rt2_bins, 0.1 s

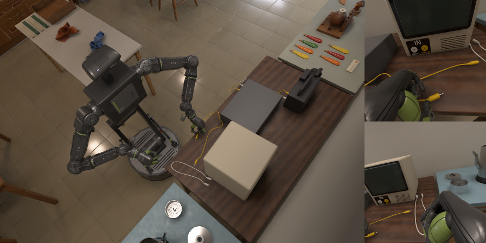R 393 -83 151, 27 72 -64, 96 -24 13, 0, tips 21 44 80, 17 48 124, 6 44 75, -10 41 66, -22 39 60. L 431 217 16, 15 -40 -91, -92 -38 1, 11, tips 18 -28 107, 18 -66 108, 7 -44 74, -10 -40 66, -21 -39 59. Base. Camera 985 -235 1501, -42 27 -87, 72 68 -14

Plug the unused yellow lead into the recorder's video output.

0 128 128 128 128 128 128 255 128 128 128 128 128 128 128 128 128 128 128 128 128 128 128 129 127 127 129 128 129 225 128 128 128 128 128 128 128 128 128 128 128 128 128 128 128 128 128 128
